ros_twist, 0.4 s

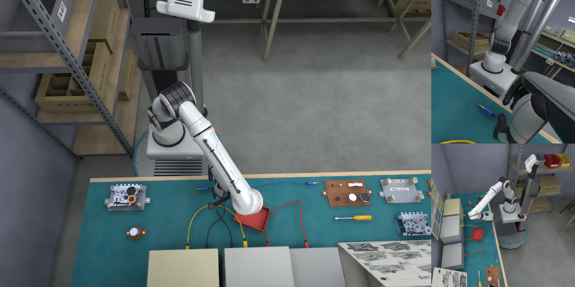R 377 224 41, -2 -27 -96, -97 -22 8, 11, tips 24 43 155, 25 90 156, 9 62 105, -14 57 94, -30 56 85. Base. Camera 731 223 1164, -44 1 -90, 1 100 1

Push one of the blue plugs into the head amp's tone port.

twist: {linear: {x: 0.011, y: -0.046, z: -0.052}, angular: {x: -0.01, y: 0.00, z: 0.02}}
gripper: {position: 0.011}
thumb: {thumb_x: 0.000, thumb_y: 0.000, thumb_z: 0.000}
index: {index_x: 0.000, index_y: 0.000, index_z: 0.000}
middle: {middle_x: 0.000, middle_y: 0.000, middle_z: 0.000}
ring: {ring_x: 0.000, ring_y: 0.000, ring_z: 0.000}
little: {little_x: 0.000, little_y: 0.000, little_z: 0.000}
cmd_vel: {linear: {x: 0.000, y: 0.000}, angular: {z: 0.000}}
